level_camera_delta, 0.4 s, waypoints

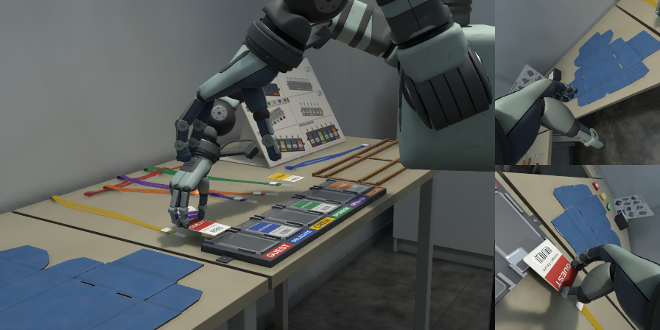R -113 384 1140, -3 100 2, -58 0 -81, 39, tips 12 13 105, 20 63 105, 6 66 105, -8 36 47. L -22 157 699, 0 100 0, 98 0 -21, 81, tips 13 10 103, 18 -89 104, 3 -90 105, -11 -90 102. Base. Camera 427, 0 24 97, 100 2 0

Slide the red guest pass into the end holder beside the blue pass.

R500505499500501500485t501513498i500496499m500494498r500500500 L500500499 B500500500
